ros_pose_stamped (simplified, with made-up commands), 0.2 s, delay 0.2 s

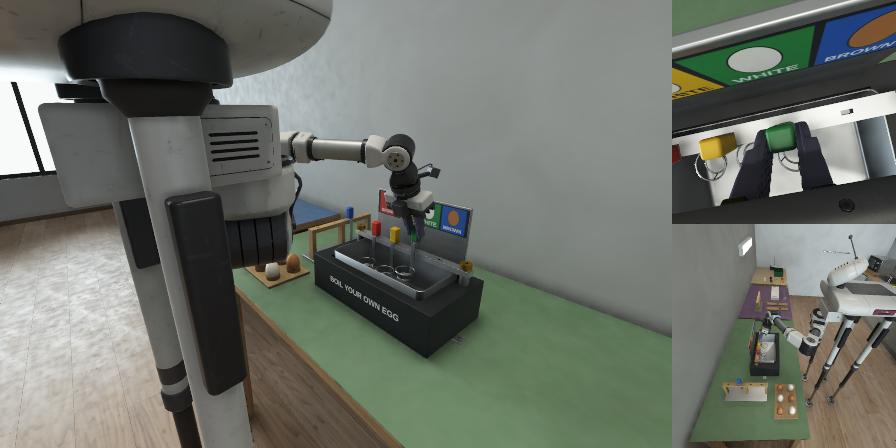R 692 17 986, 39 -1 -92, -2 -100 0, 21. Base. Camera 46 -418 1275, 62 71 -33, 76 -66 -1
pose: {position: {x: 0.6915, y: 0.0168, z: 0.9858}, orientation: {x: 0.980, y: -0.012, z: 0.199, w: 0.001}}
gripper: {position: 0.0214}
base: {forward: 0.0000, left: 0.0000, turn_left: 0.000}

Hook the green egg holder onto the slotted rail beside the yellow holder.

pose: {position: {x: 0.6924, y: 0.0175, z: 0.9845}, orientation: {x: 0.979, y: -0.015, z: 0.204, w: 0.002}}
gripper: {position: 0.0136}
base: {forward: -0.0001, left: -0.0002, turn_left: 0.000}
